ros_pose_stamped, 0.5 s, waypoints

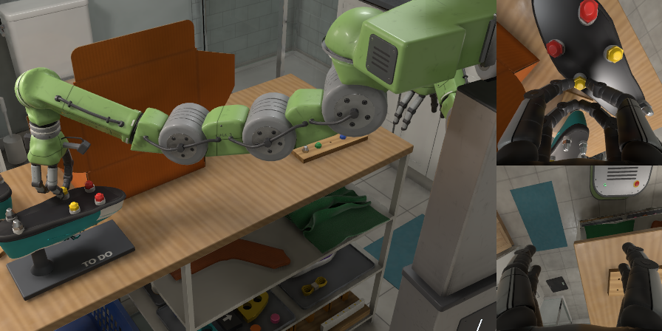R 415 -342 113, 0 0 -100, 0 100 0, 126, tips 18 -74 147, 18 74 147, -18 74 147, -18 -74 147. L 467 697 187, 3 5 -100, -81 58 0, 13, tips 18 15 146, 18 -14 146, -18 -7 143, -18 6 143. Base. Camera -613 790 982, 71 -38 -59, -47 -88 1
right_pose: {position: {x: 0.4155, y: -0.3424, z: 0.1133}, orientation: {x: 0.000, y: -1.000, z: 0.000, w: 0.001}}
right_gripper: {position: 0.1261}
right_thumb: {thumb_x: 0.0184, thumb_y: -0.0738, thumb_z: 0.1467}
right_index: {index_x: 0.0184, index_y: 0.0737, index_z: 0.1467}
right_middle: {middle_x: -0.0184, middle_y: 0.0737, middle_z: 0.1467}
right_ring: {ring_x: -0.0184, ring_y: -0.0736, ring_z: 0.1467}
left_pose: {position: {x: 0.4671, y: 0.6973, z: 0.1869}, orientation: {x: -0.457, y: 0.889, z: 0.016, w: 0.027}}
left_gripper: {position: 0.0133}
left_thumb: {thumb_x: 0.0183, thumb_y: 0.0153, thumb_z: 0.1464}
left_index: {index_x: 0.0184, index_y: -0.0140, index_z: 0.1460}
left_middle: {middle_x: -0.0184, middle_y: -0.0066, middle_z: 0.1433}
left_ring: {ring_x: -0.0184, ring_y: 0.0057, ring_z: 0.1434}
base: {forward: 0.0000, left: 0.0000, turn_left: 0.000}

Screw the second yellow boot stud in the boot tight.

right_pose: {position: {x: 0.4158, y: -0.3422, z: 0.1132}, orientation: {x: 0.000, y: -1.000, z: 0.000, w: 0.001}}
left_pose: {position: {x: 0.4741, y: 0.6794, z: 0.1866}, orientation: {x: 0.120, y: 0.992, z: -0.004, w: 0.033}}
left_gripper: {position: 0.0000}
left_thumb: {thumb_x: 0.0181, thumb_y: 0.0057, thumb_z: 0.1426}
left_index: {index_x: 0.0184, index_y: -0.0016, index_z: 0.1413}
left_middle: {middle_x: -0.0184, middle_y: -0.0021, middle_z: 0.1414}
left_ring: {ring_x: -0.0184, ring_y: 0.0008, ring_z: 0.1412}
base: {forward: 0.0000, left: -0.0001, turn_left: 0.000}
